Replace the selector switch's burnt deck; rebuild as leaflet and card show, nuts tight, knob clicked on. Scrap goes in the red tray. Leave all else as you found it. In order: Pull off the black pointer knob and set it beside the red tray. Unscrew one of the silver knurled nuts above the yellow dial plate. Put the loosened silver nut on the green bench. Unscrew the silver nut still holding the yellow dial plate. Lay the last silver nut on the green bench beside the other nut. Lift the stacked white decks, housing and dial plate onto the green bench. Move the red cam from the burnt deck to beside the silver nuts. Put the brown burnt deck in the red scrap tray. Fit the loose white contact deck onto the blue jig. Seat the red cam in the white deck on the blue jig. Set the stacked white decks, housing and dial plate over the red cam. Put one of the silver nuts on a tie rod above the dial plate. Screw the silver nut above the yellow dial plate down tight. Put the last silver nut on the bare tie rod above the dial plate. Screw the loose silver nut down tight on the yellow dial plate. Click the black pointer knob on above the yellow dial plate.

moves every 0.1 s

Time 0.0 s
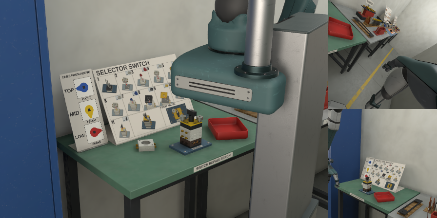C521 R587646579500600500572500569096t515488623i521606624m504606625e599515585

hold
R498498506500498500500
R496496515500494500500
R493492528500490500500
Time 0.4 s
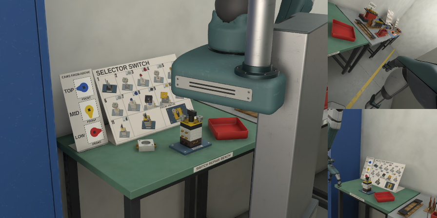C521 R586645583500600500568500573096t515488623i521606624m504606625e597513587

R489488540500487500500
R485484546500486500500
R483480548500485500500
R480477547500486500500
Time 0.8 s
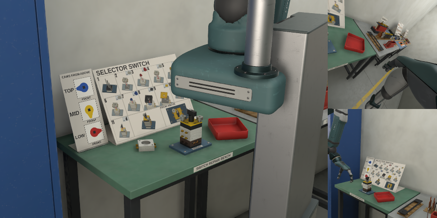C521 R580637602500600500551500586096t515488623i521606624m504606625e581500593

R478475546500487500500
R476472543500488500500
R473469539500488500500
R471465534501489500500
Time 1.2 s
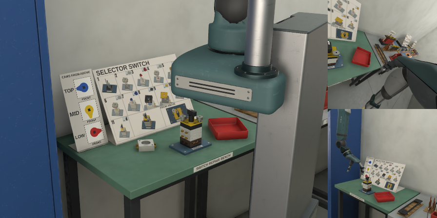C521 R571625620500600500535500594096t515488623i521606624m504606625e565486590

R469463528501490500500
R467460522500490501500
R465458517500490500500
R465457511500490500500
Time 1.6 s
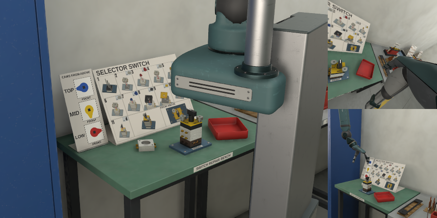C521 R557607629500600500520500598096t515488623i521606624m504606625e552471579

R465457507500490500500
R465458505500491500500
R467460504500492501500
R473467503500493501500
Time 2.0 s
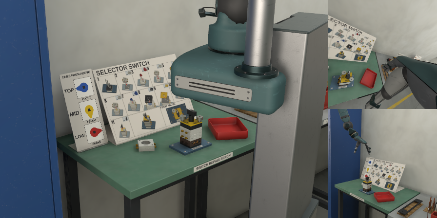C521 R544590631500600500507500600096t515488623i521606624m504606625e543461562

R480476503500495500500
R488487502500497500500
R494495501
hold
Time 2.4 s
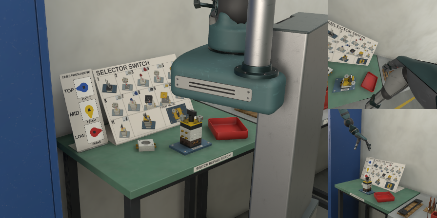C521 R540585632500600500503500600096t515488623i521606624m504606625e541458555

hold
hold
B500500503
B500500509
B500500519
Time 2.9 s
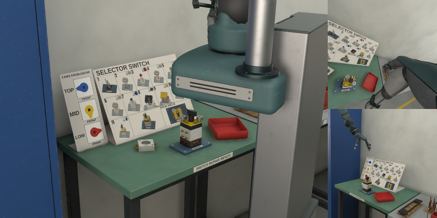C521 R538585632500600500502500600096t515488623i521606624m504606625e541458555

B500500529
R499500500500500500500 B500500539
B500500547
B500500555
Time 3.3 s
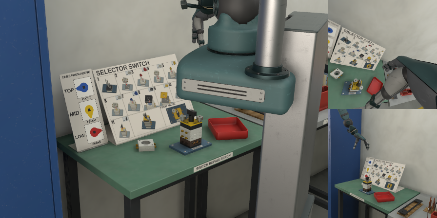C521 R524585629500600500490500599096t515488623i521606624m504606625e537458554

B500500562
B500500568
B500500573
B500500577
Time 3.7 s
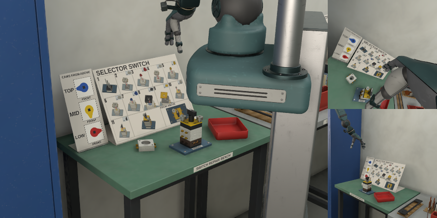C521 R503585621500600500469500595096t515488623i521606624m504606625e531458550

B500500580
B500500582
R499500499 B500500583
B500500583
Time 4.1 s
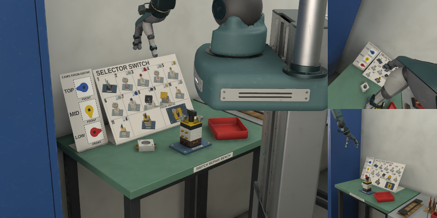C521 R480585606500600500447500585096t515488623i521606624m504606625e524458544

B500500581
B500500578
B500500574
B500500569
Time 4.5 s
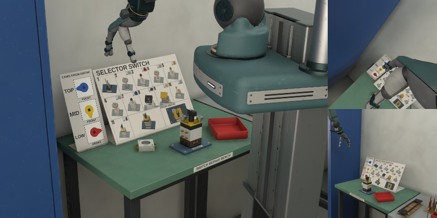C521 R462585587500600500429500571096t515488623i521606624m504606625e519458537

R500500500 B500500563
B500500556
R500500501 B500500549
B500500540
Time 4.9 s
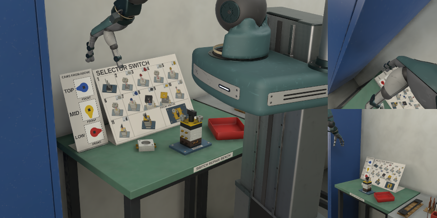C521 R453585572500600500419500558096t515488623i521606624m504606625e517458531

B500500531
B500500522
R500500500 B500500512
B498500504
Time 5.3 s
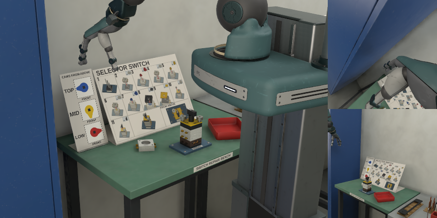C521 R450585566500600500416500554096t515488623i521606624m504606625e516458528

R500500501 B490500500
B479500499
R503499501 B467500499
B456500499
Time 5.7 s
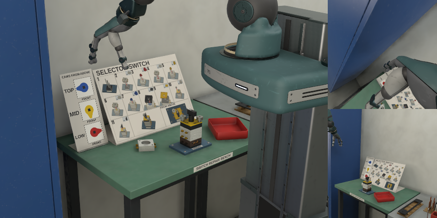C521 R459585571500600500416500554096t515488623i521606624m504606625e524458532

B447500500
B441500500
B436500500
B434500500
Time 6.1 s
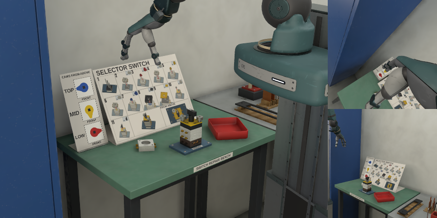C521 R483585582500600500416500554096t515488623i521606624m504606625e546458543

B434500500
B436500500
B441500500
B447500500
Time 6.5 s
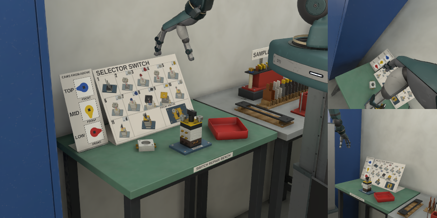C521 R507585594500600500416500554096t515488623i521606624m504606625e570458554

B456500500
B466500500
B478500500
B490500499
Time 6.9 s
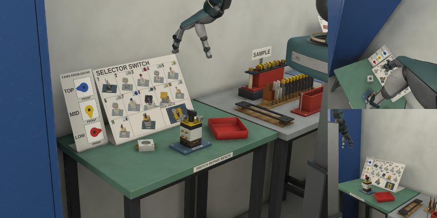C521 R519585600500600500416500554096t515488623i521606624m504606625e584458561

B498500492
B501500477
R500500501 B500500459
B500500445
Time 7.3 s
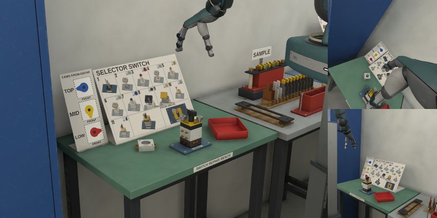C521 R522585608500600500421500561096t515488623i521606624m504606625e585458564

R501500502 B500500437
B500500435
B500500440
B500500452
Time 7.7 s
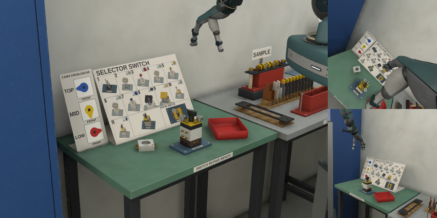C521 R534585625500600500433500574096t515488623i521606624m504606625e587458570

B500500468
hold
R499500499
hold
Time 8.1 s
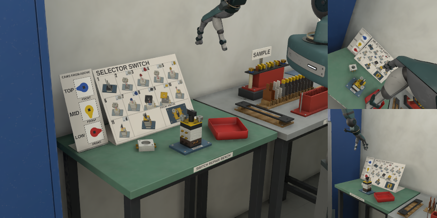C521 R537585628500600500436500577096t515488623i521606624m504606625e588458572

hold
R501500500
hold
hold
hold
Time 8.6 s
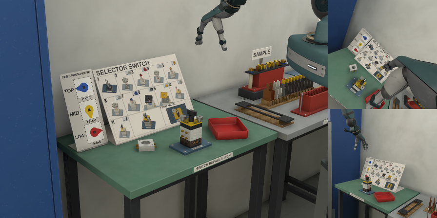C521 R537585628500600500436500577096t515488623i521606624m504606625e588458572

R500501500
R500505500e500505500
R500511500e500512500
R500517500e501518499
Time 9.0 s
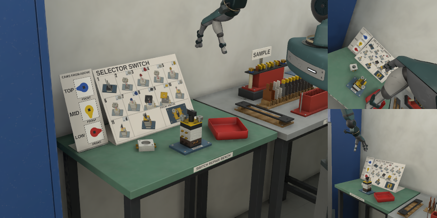C521 R537589628500600500436500577096t515488623i521606624m504606625e588461572

R500521500e500521500
R500525500e497523503
R500525500e497522504
R500523500e498521502
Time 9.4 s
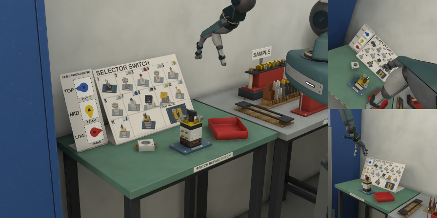C521 R537599628500600500436500577096t515488623i521606624m504606625e587470573

R500521500e500521500
R500521500e500521500
R500521500e500521500
R500520500e501520499
